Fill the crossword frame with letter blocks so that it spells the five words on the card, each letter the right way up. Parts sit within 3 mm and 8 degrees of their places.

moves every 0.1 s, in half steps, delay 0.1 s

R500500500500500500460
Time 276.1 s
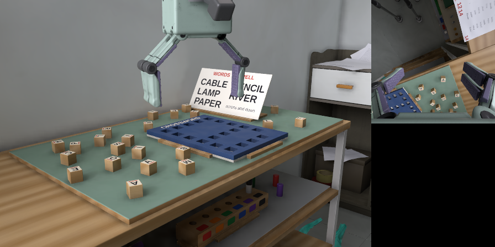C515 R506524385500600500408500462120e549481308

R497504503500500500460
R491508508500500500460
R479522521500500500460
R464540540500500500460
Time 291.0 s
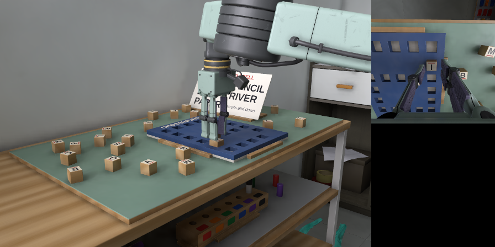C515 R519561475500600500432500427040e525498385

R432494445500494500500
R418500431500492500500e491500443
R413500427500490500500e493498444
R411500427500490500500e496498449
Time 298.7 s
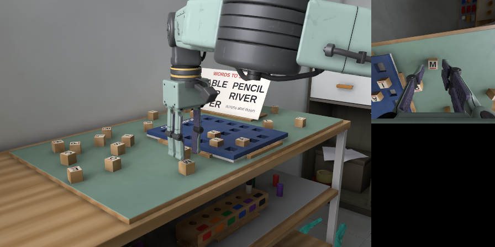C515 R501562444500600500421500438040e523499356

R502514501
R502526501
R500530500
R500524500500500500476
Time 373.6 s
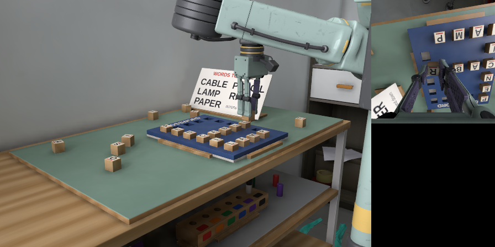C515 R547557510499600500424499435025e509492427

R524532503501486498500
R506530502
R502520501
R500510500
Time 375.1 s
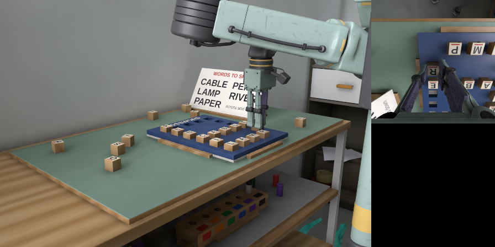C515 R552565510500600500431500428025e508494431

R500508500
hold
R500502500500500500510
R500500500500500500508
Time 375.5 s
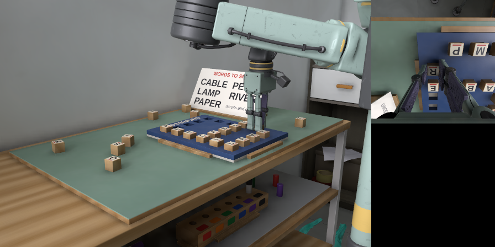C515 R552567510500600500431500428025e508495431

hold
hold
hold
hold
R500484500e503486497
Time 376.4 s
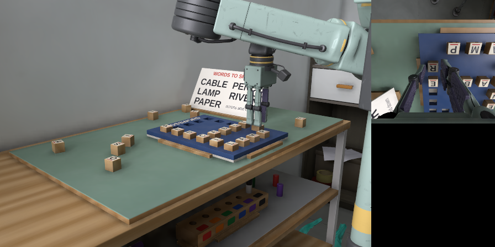C515 R552562509500600500431500428037e509492431

hold
hold
hold
hold
hold
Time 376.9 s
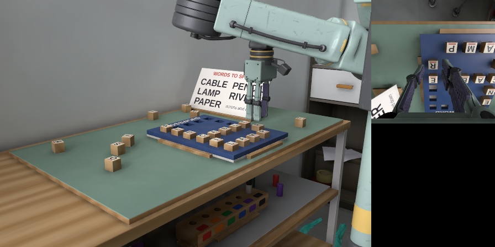C515 R552559509500600500431500428040e509491430

B504499500
B516498501
B532495501
B544493501
B549492502
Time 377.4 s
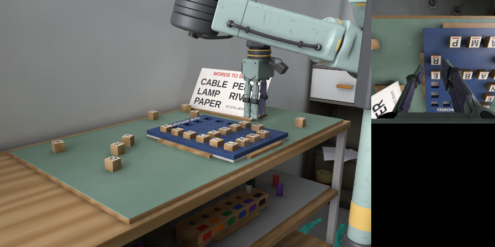C515 R551559515500600501431500428040e507491436

B547493502
B536495501
B519497500
hold
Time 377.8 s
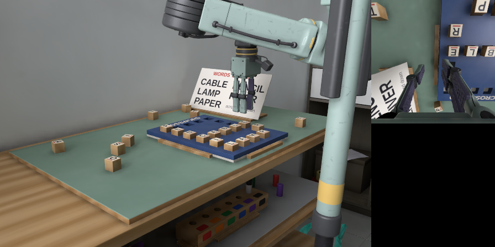C515 R545560535500600500431500427040e503491455

hold
hold
hold
hold
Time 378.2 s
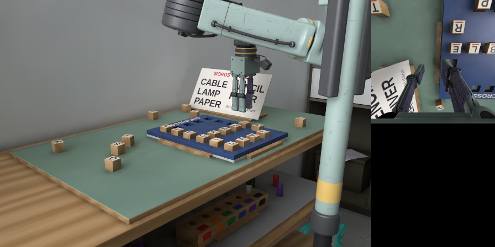C515 R545559535500600500431500427040e502491456

hold
R499488502
R500474506500498500500
R503446526500490500500
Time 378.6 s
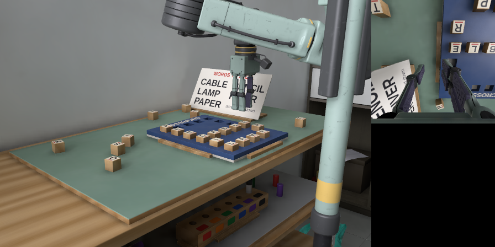C515 R545558536500600500431500427040e502491456

R505422549500482500500
R504414572500470500500
R504422587500458500500e516478584
R505432599500450500500
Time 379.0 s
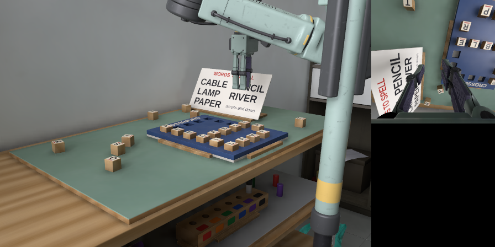C515 R546542547500600500445500416040e505484464

R504444603500448500500
R502452609500446500500e531494602
R501462615501446502500e535504604
R499478620501448502500e546498602
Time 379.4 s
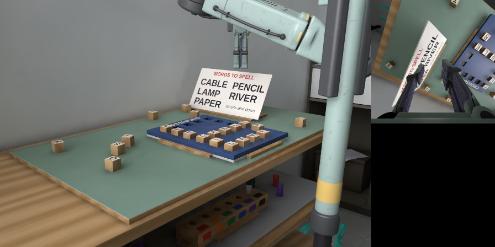C515 R547530570501600499481499402040e510481485

R498488622501450502500e555494599
R496504622502454501500e559506598
R494522623502458501500e564518597
R494544617502464501500e565532593
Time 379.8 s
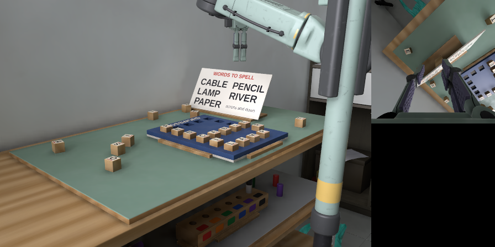C515 R547528595501600499516499401040e522481507

R496562607503470503500
R496586588503478503500
R494604573503486503500
R494610548501492502500e526556532
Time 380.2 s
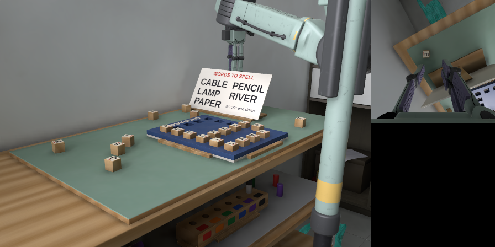C515 R546542616501600499535499406040e536490526

R496606528
R497578512
R497548503
R500518500
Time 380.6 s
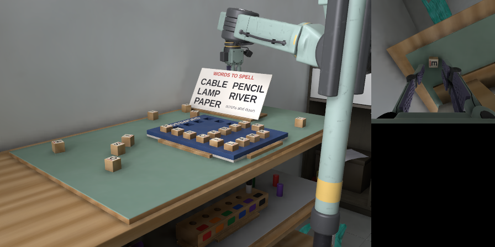C515 R545561622500600499538499407040e540501532

R500504500
hold
hold
R500514500
R502528501
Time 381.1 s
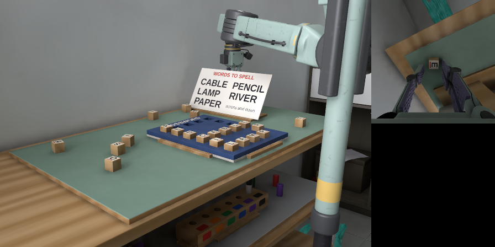C515 R546562622500600500538500407040e539502532

R502532501
R502526501500500500476
R502516501
R500508500
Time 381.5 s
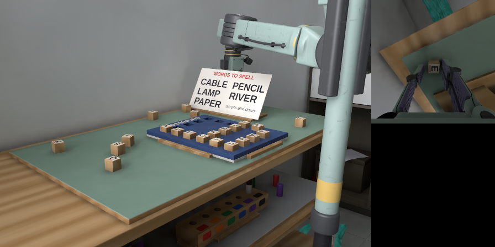C515 R546568622500600499538500407040e539505532

hold
hold
R500502500
hold
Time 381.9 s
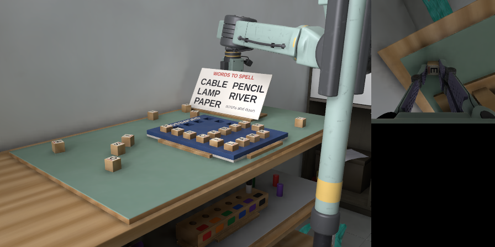C515 R546569622500600500538500407026e539506532

hold
R500490500
R501470498
R499432496e502460494
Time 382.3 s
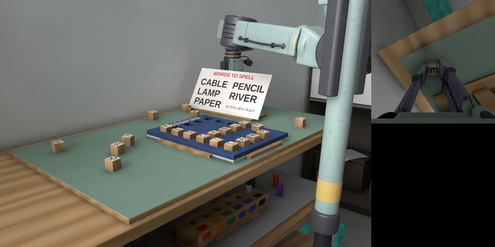C515 R546569622500600500538500407025e539505532

R498398493500502500500e506444493
R494376484500510500500e502436486
R491372473500518500500e493438479
R484382454500534500500e475442464
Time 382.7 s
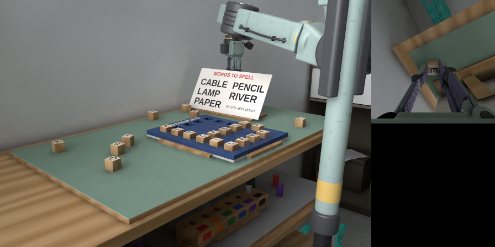C515 R545549620500600500535500406025e539495530

R477398435498552499500e460446445
R469424418499568498500e443458432
R462454406498576499500e432474418
R458482399498582499500e426490408
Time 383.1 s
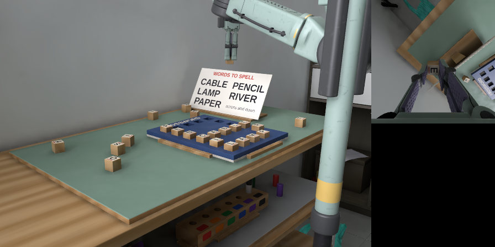C515 R541527607500600501499501400025e530483519

R455498396498586499500e429502405
R455512396496586499500e434516404
R456524398496584499500e442524406
R456536400498586499500e445534403
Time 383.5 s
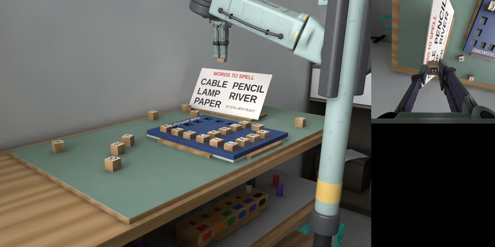C515 R532525586499600501443500418025e515483498

R455542402498586499500e452540405
R457546402498584499500e459546405
R460550405498582499500e466550407
R460556407498584499500e475542405
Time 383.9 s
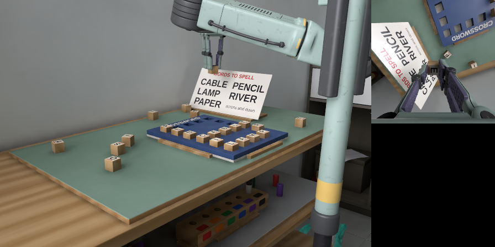C515 R522533565499600501406500467025e505490477

R463560412498584499500e486524404
R467566413498586499500e492528406
R469570418498584499500e494546413
R476578431498578499500e496558426
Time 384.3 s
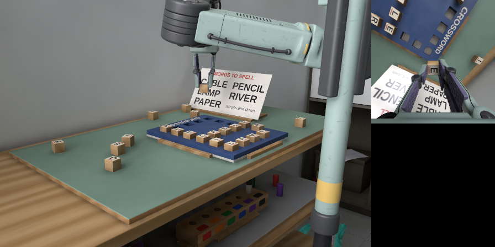C515 R514545545500600500404500528025e501498457

R482582445500566500500e501556440
R492562469500538500500
R497536489500514500500
R501514498
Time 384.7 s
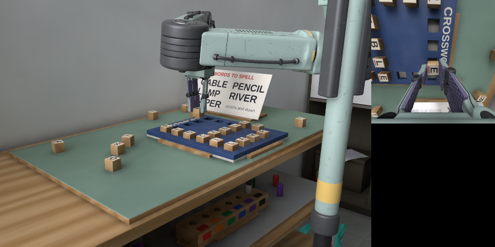C515 R511561533500600500427500568025e501509444

R500506500
hold
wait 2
R501500498
R501502498
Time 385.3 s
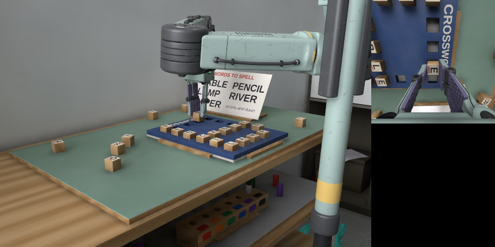C515 R510563533500600500427500569025e501510444

R501506498
R500510500
R500510500
R500510500
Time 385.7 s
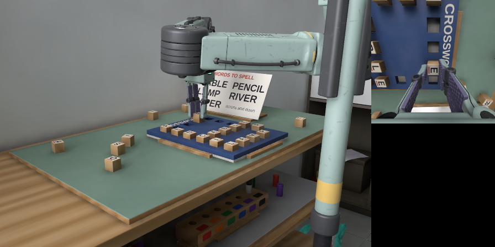C515 R511565533500600500427500569025e501511443

R500510500
R500510500
R500508500
R500504500500500500510
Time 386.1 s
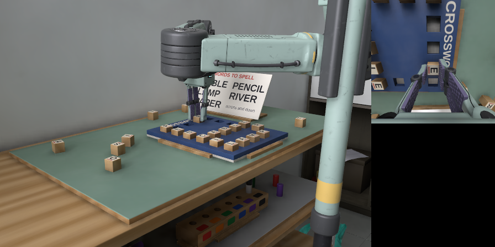C515 R511567533500600500427500569025e501512443

R500500500500500500508
hold
hold
hold
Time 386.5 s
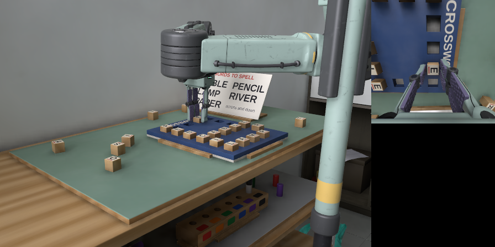C515 R511567533500600500427500569033e501513443

hold
R498486501
R495470505500500500507
R477462516e499472518
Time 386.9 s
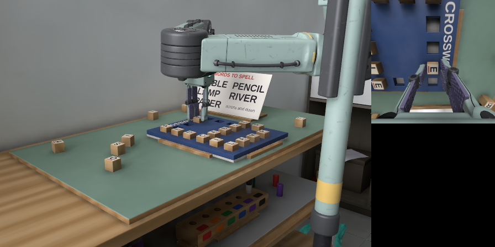C515 R510565533500600500427500569033e501512443

R456466531500498500500
R430480549500494500500
R412494562500492500500
R401502571499492502500e497496576
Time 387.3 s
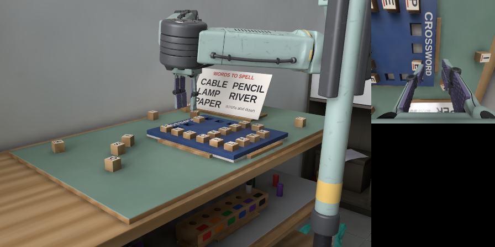C515 R499559541501600500426500567040e500508450

R399504571499494502500e501492584
R407510565501494502500e504498582
R416516559501494502500e507504577
R442516542501496502500
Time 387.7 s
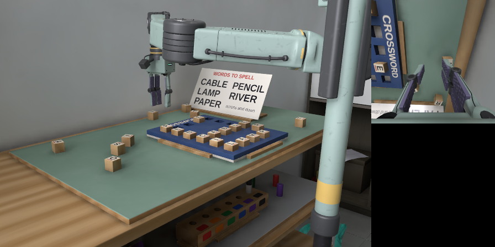C515 R479560556501600499422501563040e500508467

R469512522
R487506509501498502500
hold
hold
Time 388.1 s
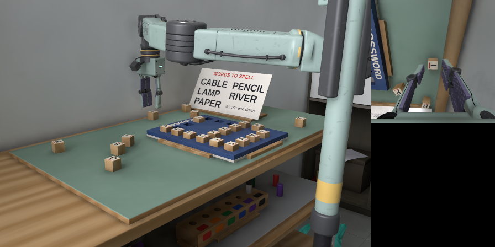C515 R472562560501600500421501561040e501508475

hold
R500514500
R500528500
R501532498
